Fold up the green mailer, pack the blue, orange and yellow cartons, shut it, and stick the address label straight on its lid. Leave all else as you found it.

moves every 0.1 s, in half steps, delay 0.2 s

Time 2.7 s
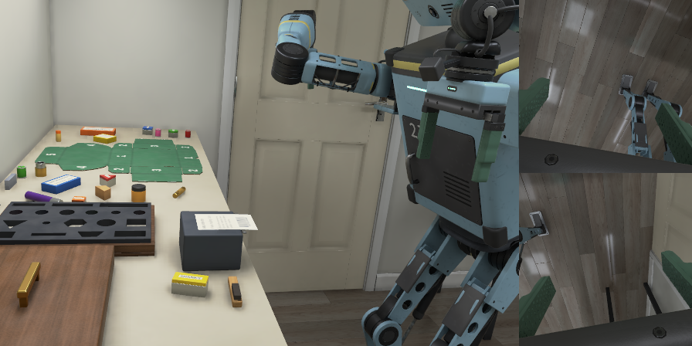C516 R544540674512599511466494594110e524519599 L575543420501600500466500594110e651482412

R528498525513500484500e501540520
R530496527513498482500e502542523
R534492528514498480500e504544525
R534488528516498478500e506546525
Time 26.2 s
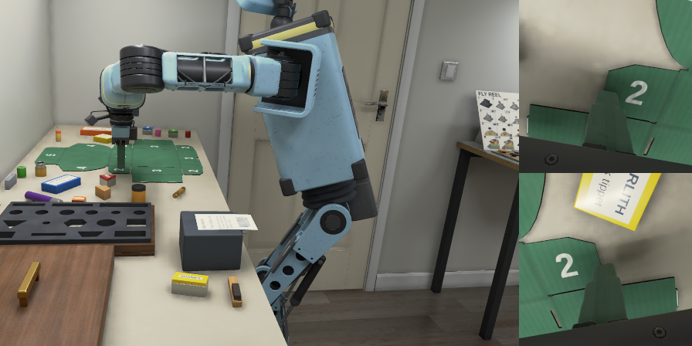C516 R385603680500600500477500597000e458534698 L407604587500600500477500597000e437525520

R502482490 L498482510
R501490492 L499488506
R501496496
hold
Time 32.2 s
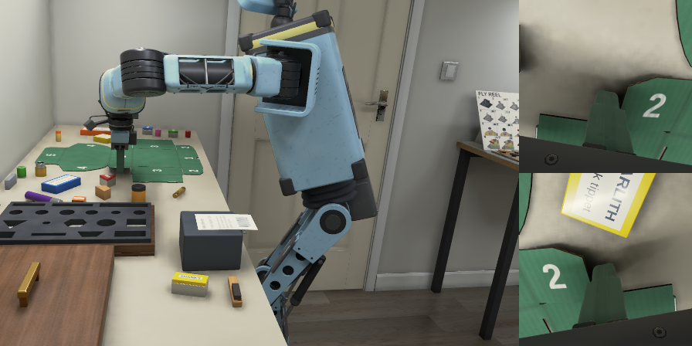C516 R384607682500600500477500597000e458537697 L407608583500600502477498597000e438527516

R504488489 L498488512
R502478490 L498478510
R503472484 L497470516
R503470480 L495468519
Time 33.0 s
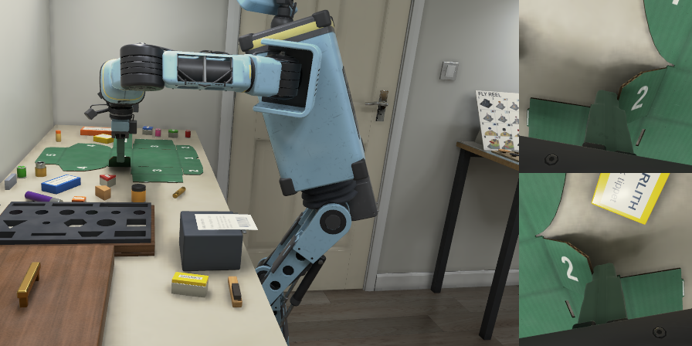C516 R386599676500600500477500597000e458533699 L406600589500600501476499597000e437525520

R511484447 L487484553
R513488447 L487488555e487492553
R513496445 L489498553
R513506447 L489506551
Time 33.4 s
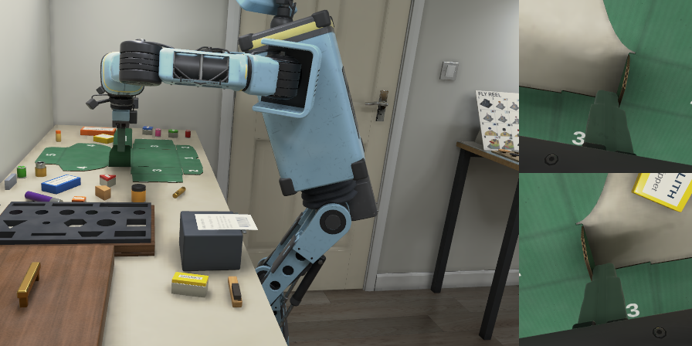C516 R388595665500600500477500597000e458530697 L403595600500600501476499597000e434523529

R512518453 L490518547
R509528459 L489528541
R507534469 L492534533
R506538477e499514484 L494536525
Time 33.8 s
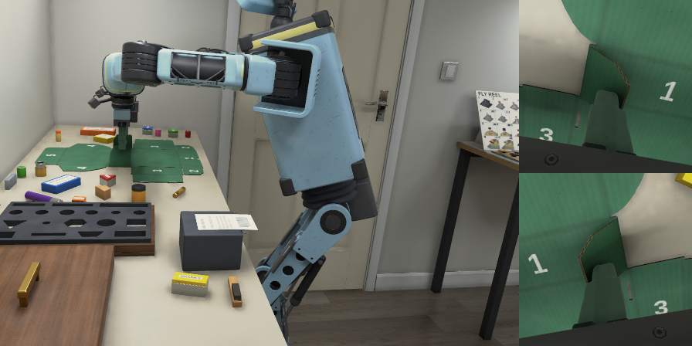C516 R391597654500600500477500597000e456530693 L401598611500600501476499597000e432524541

R505536485 L495534515
R502528490 L497528508
R501518496 L499518504
R500506498
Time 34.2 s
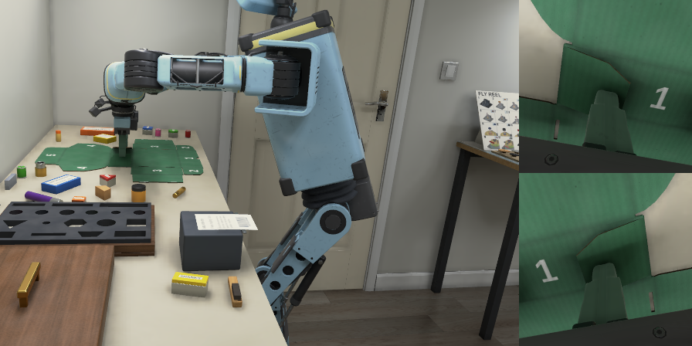C516 R392604649500600500477500597000e456534689 L400605616500600501476499597000e431529547

L500500500
hold
hold
R500470500 L500470500
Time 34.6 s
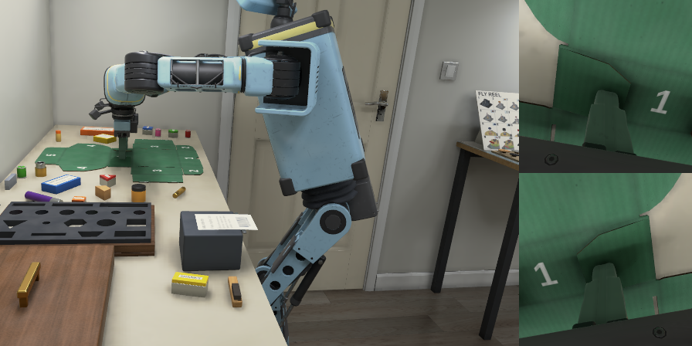C516 R392606649500600500477500597000e456535689 L400606616500600501476498597000e431530548

R502440502 L502438498e499462492
R510416512 L513414496e501446484
R524418526 L532416489e503446470
R548444553 L565444476
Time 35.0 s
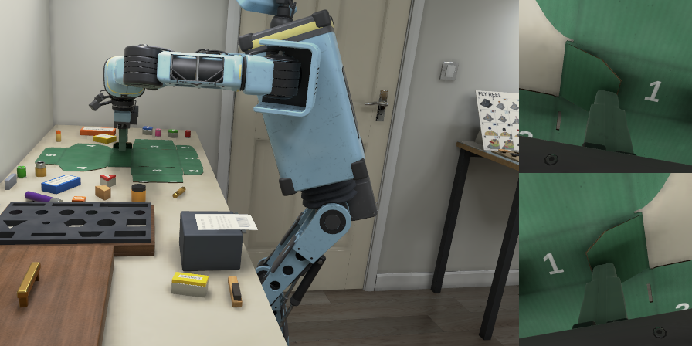C516 R392597649500600500477500597000e456532690 L400597616499600501476498597000e431526547

R570478577e542476613 L595478465
R579496586e554484615 L610496460498500500500
R581498587e561490606 L613500458
R581498587e568494599 L611500458
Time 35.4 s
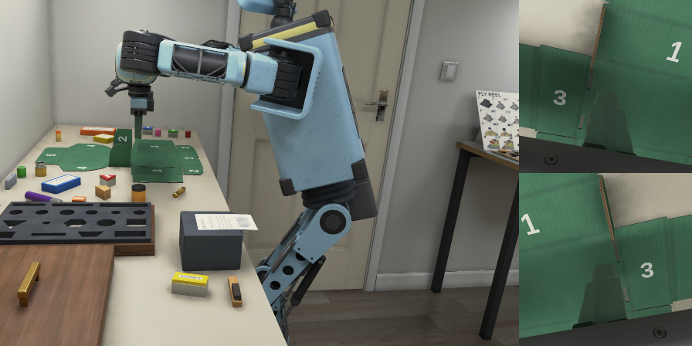C516 R404587662500600500477500597000e461523708 L416587610499600502476498597000e432518537

R582500589e574498592 L611504458
R580502589e581498585 L613504458498500498500
R579508584e583502575 L608508459
R564530566e566512554 L589530468
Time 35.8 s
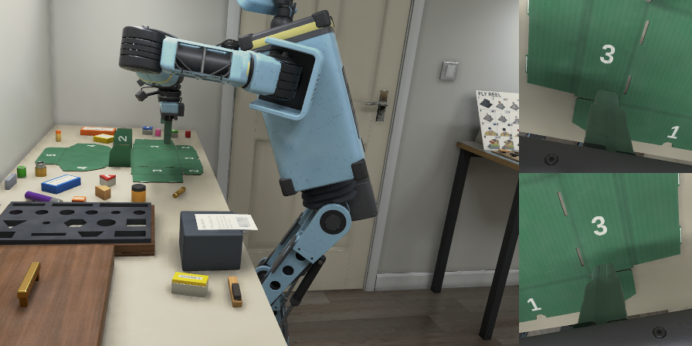C516 R422586681500600499477501597000e476522730 L440587601499600501476499597000e435515526

R543552544498500498500e545522534 L563554478
R521566522e520526514 L530566489
R507570507 L509570497
R500566500 L500566502
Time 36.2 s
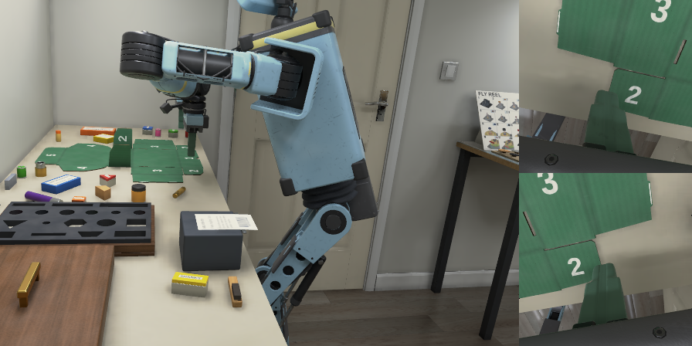C516 R434594694500600498477502597000e491524743 L458595595499600501476499597000e436518523

R500558498 L500558502
R500536498 L500538502
R500518498 L500518500
L500506500
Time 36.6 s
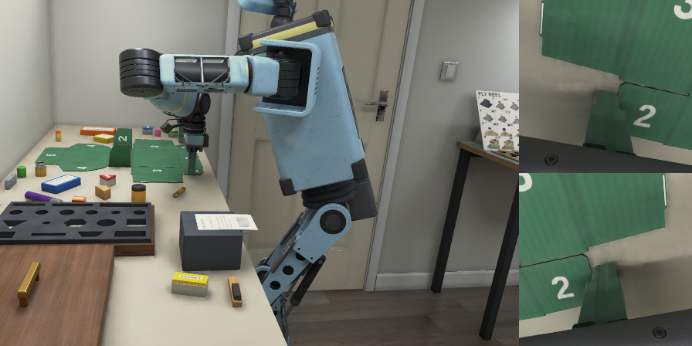C516 R435608694501600499477502597000e491530742 L458609595500600501477499597000e435528525

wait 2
L500504500
R501502496 L500500500
L498498502
R501502494 L497498504
R501502492 L499498504
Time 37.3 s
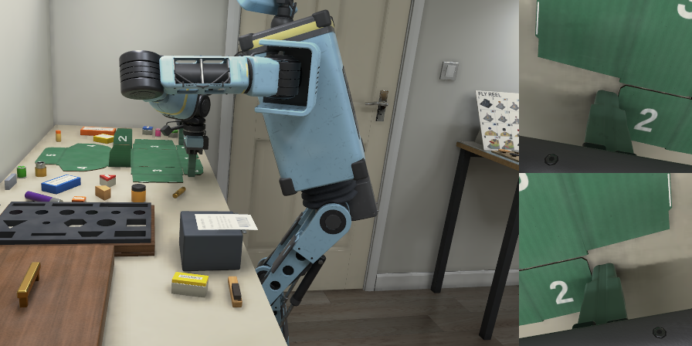C516 R435609693500600499477501597000e490531742 L458609595500600501477499597000e435529526

hold
R503502494 L500500502
hold
R503502494 L499500504
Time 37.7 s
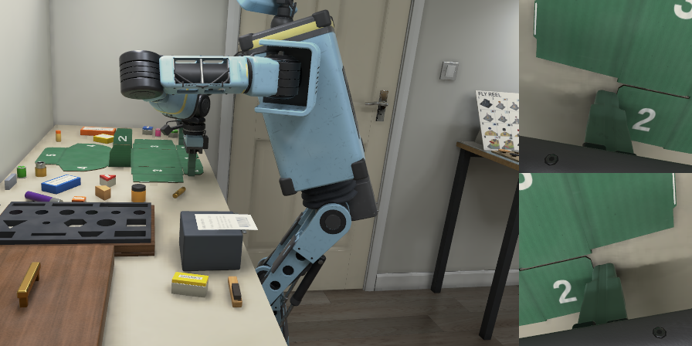C516 R435609693500600499477501597000e490532742 L458609596500600501477499597000e435529526

hold
hold
hold
R501498494 L497496504
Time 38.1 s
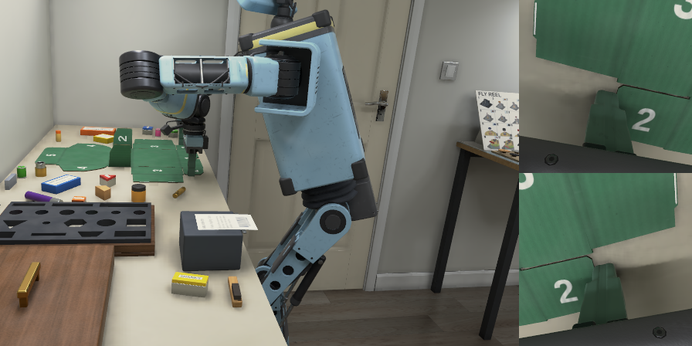C516 R435609693500600499477501597000e490532742 L458609596500600500476500597000e434529527

R501494494 L497490504
R501486492 L499484506
R503480492 L499480508
R502474488 L498476512
R502472486 L496472513
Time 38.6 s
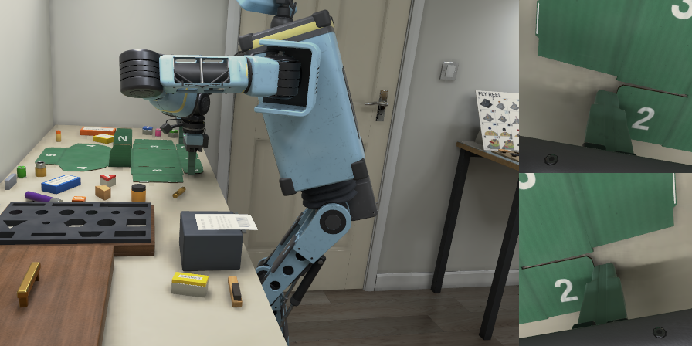C516 R435608692500600499477501597000e490531742 L458607596500600500476500597000e434528527

R505472483 L495472517
R505476483 L495474519
R505482483 L495482517
R505490485 L496490513
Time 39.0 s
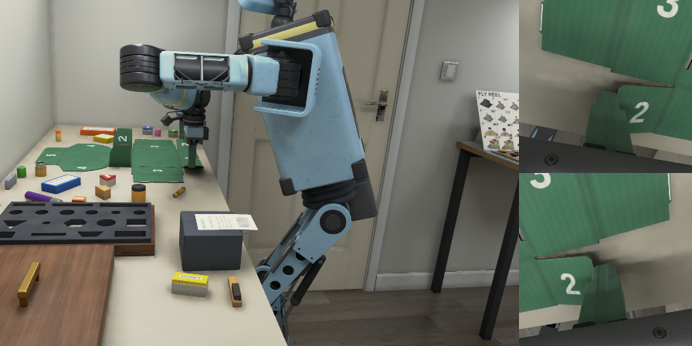C516 R435602691500600500477500597000e490529742 L458602598500600499476501597000e434525528

L496496510
hold
hold
R499504504498498500500 L501506496
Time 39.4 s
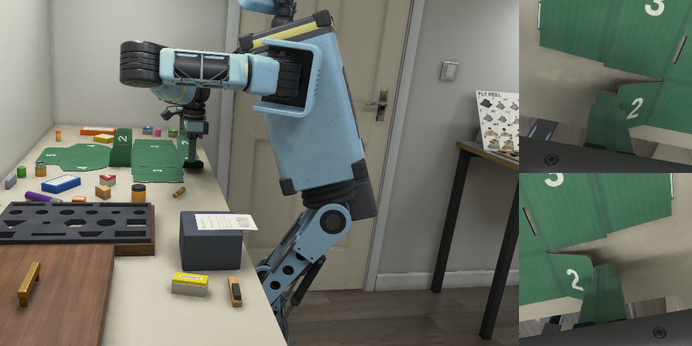C516 R436599689500600500477500597000e490528742 L457599599500600499476501597000e434523529

R497508516500498500500 L503512484
R496518522 L506522479
R495526519 L505528483
R496530511 L502530488e501510492
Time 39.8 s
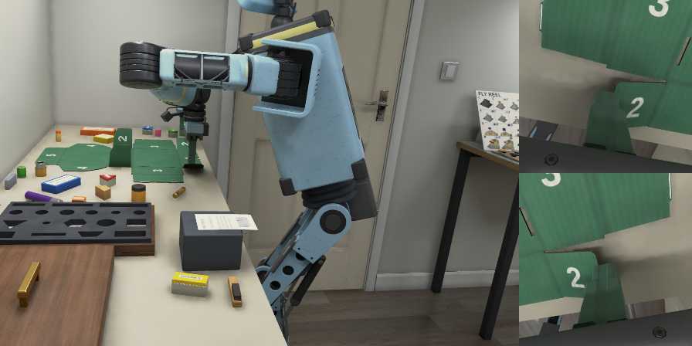C516 R435600691500600500476500597000e490528742 L457600598500600500476500597000e434524527

R497528508 L501528492
R500522502 L500522498
R500514498 L500514502
R503508492e494496497 L499508508
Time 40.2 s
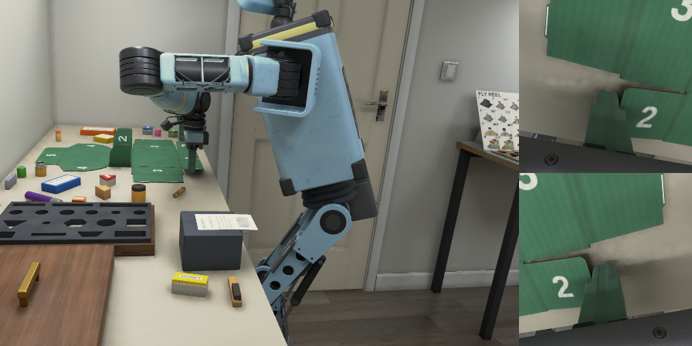C516 R435606694500600500477501597000e491531742 L458606595500600501477499597000e435527525

R504502489 L496502511
R502488488 L496488511
R502478490 L498476510
R504472487 L498470514
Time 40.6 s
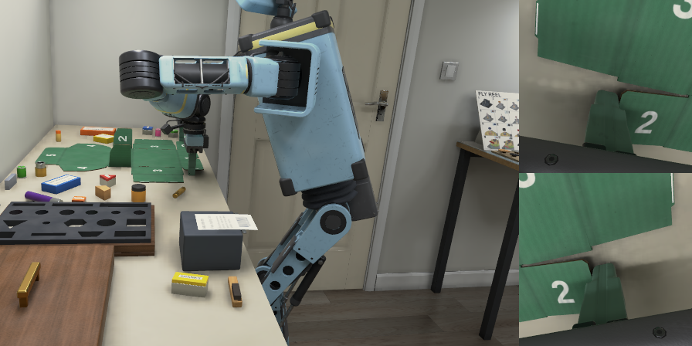C516 R435608692500600500477500597000e490531742 L458608596500600501477499597000e434529526

R505468481 L497470520
R507468473 L493468527
R508470465 L492468535
R512472455 L490470545
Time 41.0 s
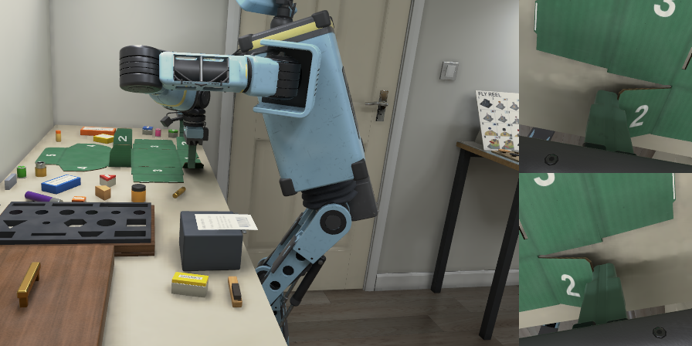C516 R436602690500600500477500597000e489529742 L457602599500600500476500597000e434526528

R513478447 L489476553
R513484447 L487484555e493486552
R513490445 L487490555
R513498445 L489498553
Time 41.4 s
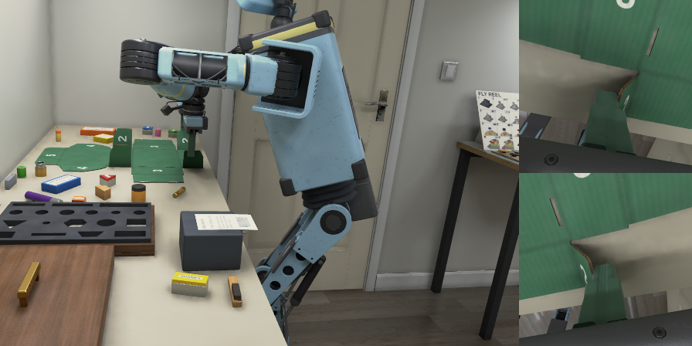C516 R438595681500600500476500597000e486527739 L455596608500600500476500597000e432523536

R513508449e472500475 L489508551
R510518455 L488518545
R509528459 L489526539
R510534467 L492534533
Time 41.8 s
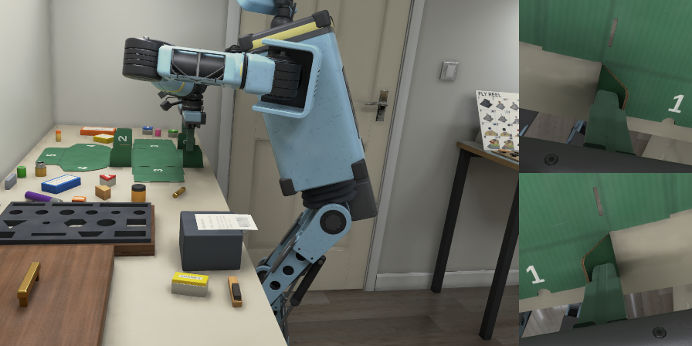C516 R441595669500600500477500597000e480526734 L452596619500600500476500597000e431522547

R506536475 L494536525
R505534485 L497534516
R502528490 L498530510
R501518496 L499518504
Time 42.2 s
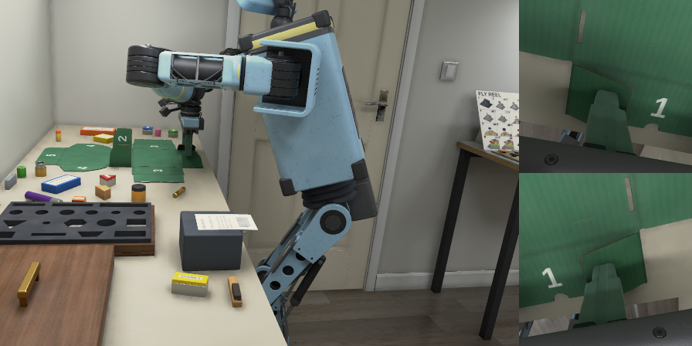C516 R442602662500600500477500597000e476530729 L450602627500600500477500597000e431527554

R500506498
L500500500
hold
hold
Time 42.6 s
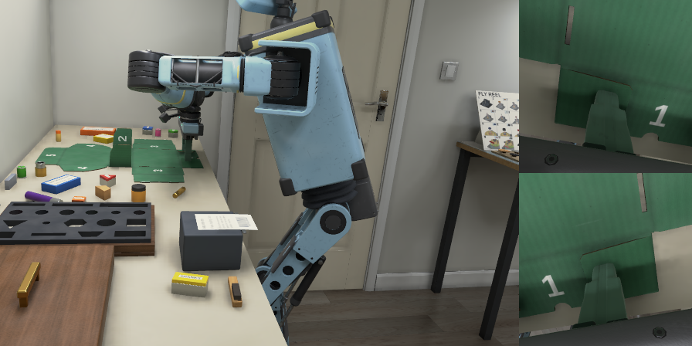C516 R443606661500600500477500597000e475533728 L450606628500600501477499597000e431530556

R500470500 L500470500e500476500
R498438502 L498438498e499456494
R486416512 L494414487
R471418526 L489414470
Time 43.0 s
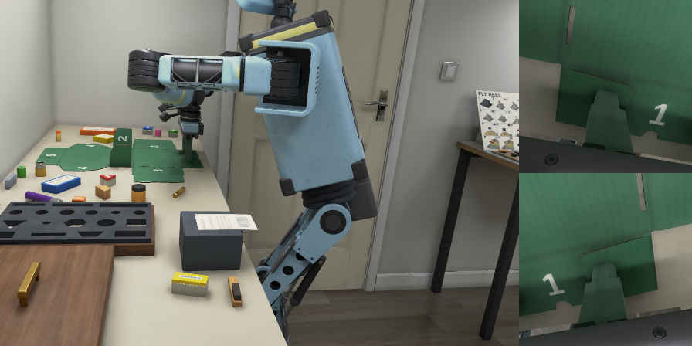C516 R443603661500600500477500597000e475531729 L450604628500600501477499597000e431528556

R440442545e509466510 L470440436
R416478565500498500500e505484505 L455476405
R408498576e504500503 L454498389
R413502583500498500500e500504500 L460506386
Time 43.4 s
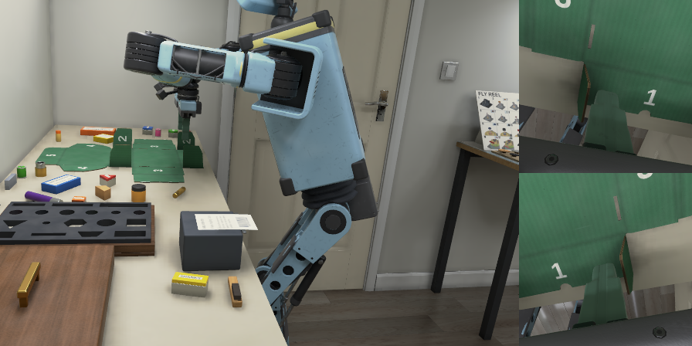C516 R435587666500600499477500597000e477523731 L447587620499600501476499597000e432518546

R424512593e502510502 L475516384
R433522598e502514502 L487522382498498500500
R440530601e500516500 L495528384
R447538597 L498536392
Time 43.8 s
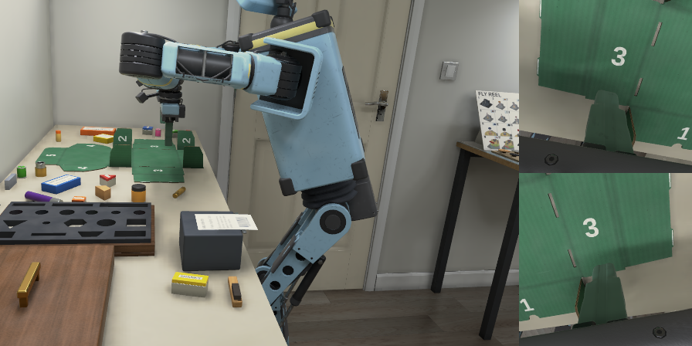C516 R417587685501600499475501597000e477524731 L439588595500600501476499597000e437518519

R461552573 L499552421
R477566541 L499564455
R491570517 L499564482
R497562504 L498558498e495522505
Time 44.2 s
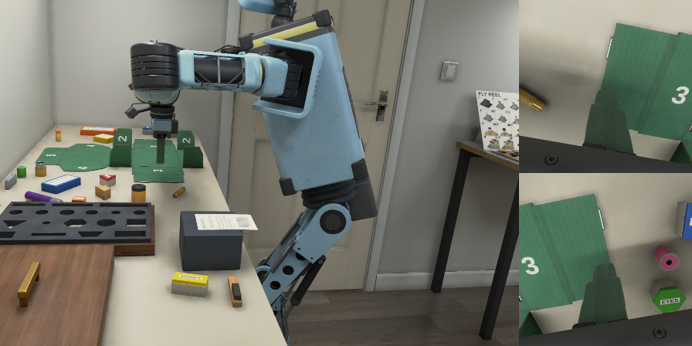C516 R405595704501600499475501597000e477528730 L438597573500600501476499597000e449523499

R500540500 L500538502e492512509
R500518498 L500518502e495504505
hold
R500502498
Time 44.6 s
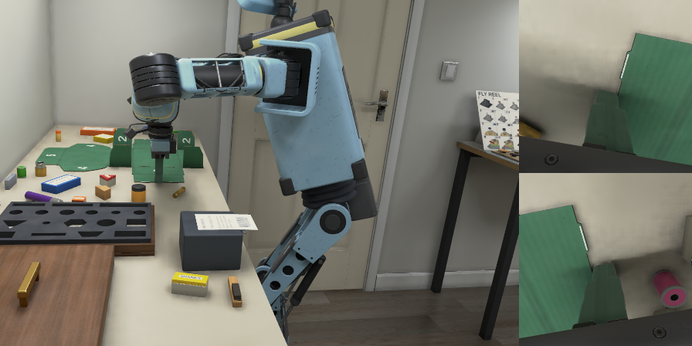C516 R404608707500600499475501597000e475535729 L438609571500600500476500597000e449528498

hold
hold
R500500500
L500502500
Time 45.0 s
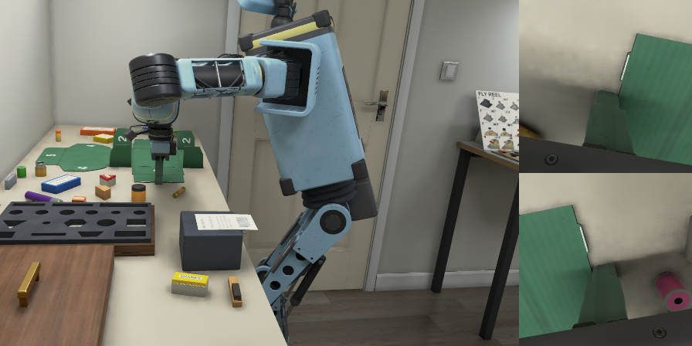C516 R404609706500600500475500597000e475535728 L438609571500600500476500597000e448528499

hold
L500504500
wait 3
R500502500
hold
R500504500
hold
hold
R500502500 L500502502
R501500496 L499498504
R501498494 L499496506
R501498494 L499496506
R501498496
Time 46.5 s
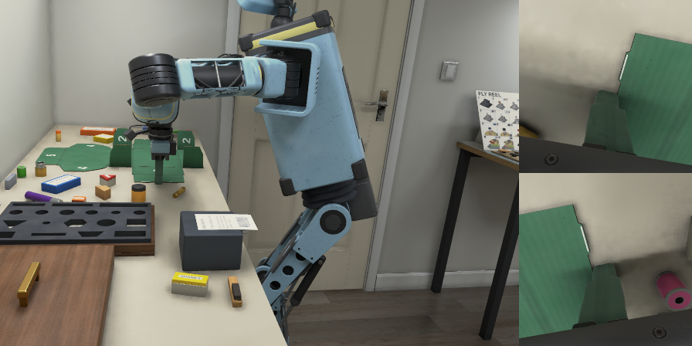C516 R404609706500600500475500597000e476535729 L438609571500600500476500597000e448528499

R501498494 L497498504
L497500506
hold
hold
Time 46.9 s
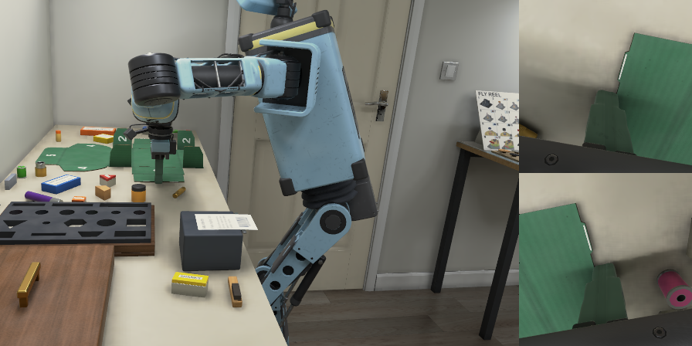C516 R405608706500600500475500597000e476535729 L438609572500600500476500597000e448528500

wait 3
R501498492 L499494504
R501494492 L499490506
R501486492 L499486506
R502482490 L499482508
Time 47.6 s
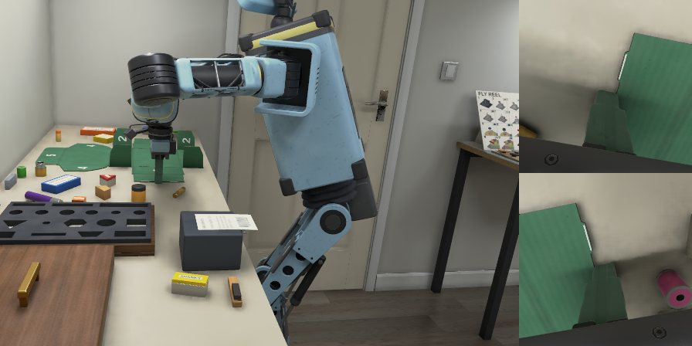C516 R405608706500600500475500597000e476535729 L438609572500600499476501597000e448528500

R502478486 L498476510
R503474484 L496474513
R503474480 L495474517
R503478480 L495476517
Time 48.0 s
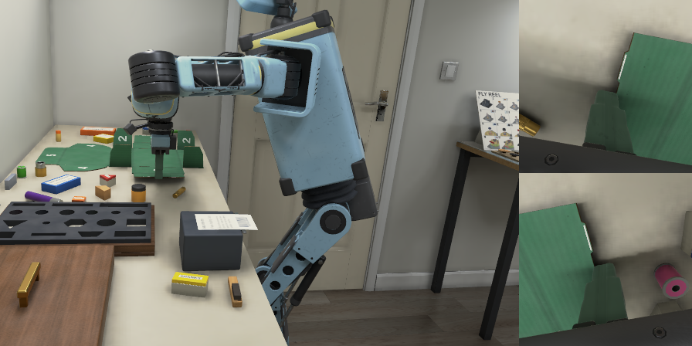C516 R405605705500600501475499597000e476533729 L438605572500600499476501597000e448526500

R503486482 L495482515
R503492484 L496490513
hold
L497500508
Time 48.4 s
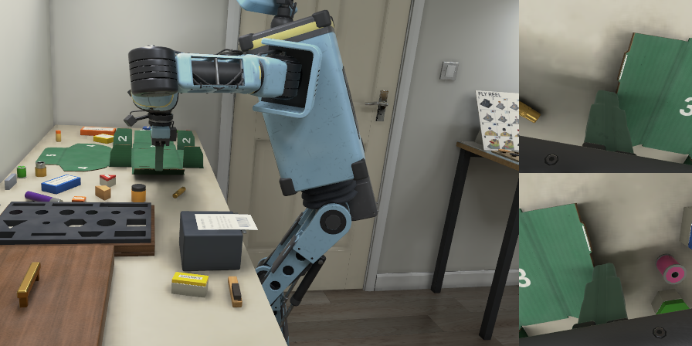C516 R405599703500600501475499597000e476531730 L437600574500600499476501597000e447524501

hold
hold
R498508502496500499500 L501506496
R496516513 L505512485
R495522517 L505520481
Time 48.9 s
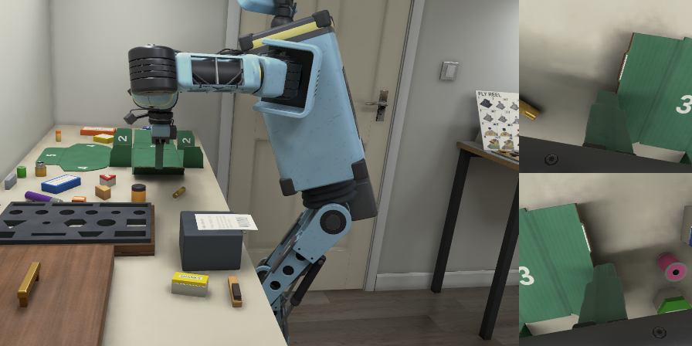C516 R405599703500600501476499597000e476531730 L437599575500600499476501597000e446524501

R495524515 L503526482
R496528511 L502530488
R499528508 L501528492e503506496
R500522502 L502520498
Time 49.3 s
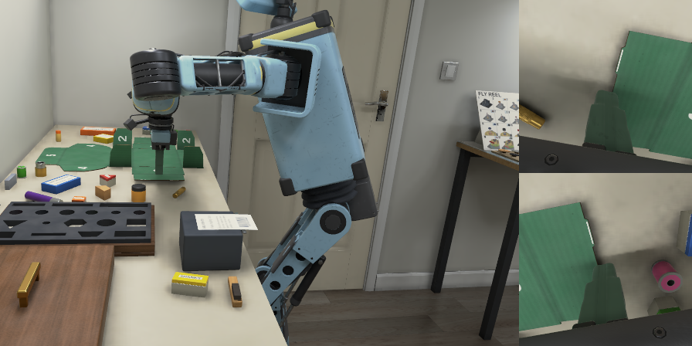C516 R404603706500600499475501597000e476533730 L438603571500600500476500597000e449526498

R500512498 L500512502
R503506492 L499508506
R504500489 L496500511
R502492490 L496492511
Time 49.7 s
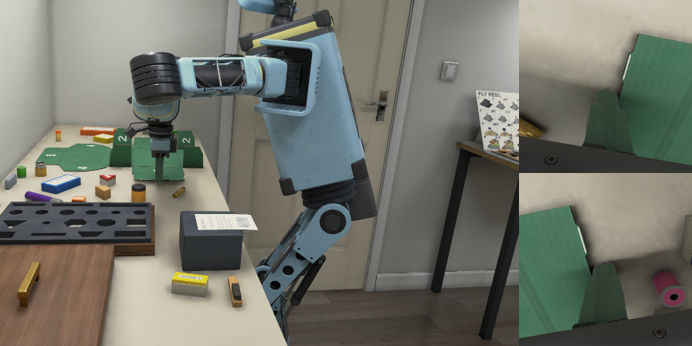C516 R404608707500600499476501597000e476535729 L438608571500600500476500597000e449528498

R502484490 L498484512
R503476484 L497474516
R504472476e498480502 L494468521
R508470467 L493468531
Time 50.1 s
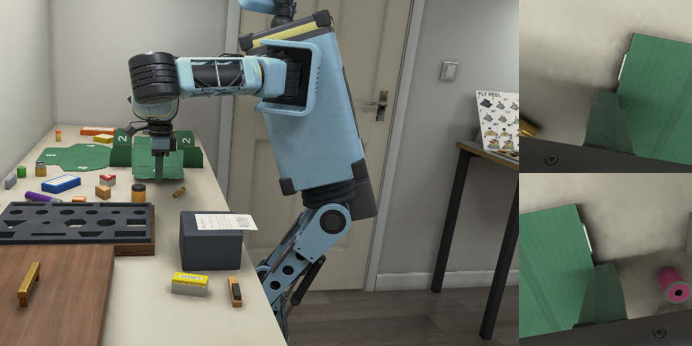C516 R405606705500600500476500597000e476535729 L438607572500600499476501597000e448527500

R509474461 L491472539
R508488467 L492484533
L494498523
hold
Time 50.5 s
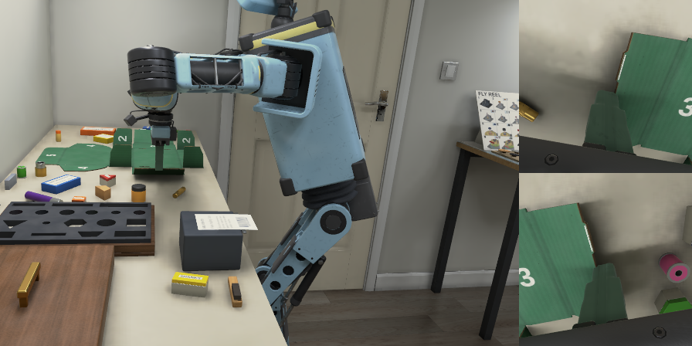C516 R405598702499600501476499597000e476530730 L437599575501600498475502597000e445524503

hold
hold
R503512482 L495508519
R508504465 L492500535
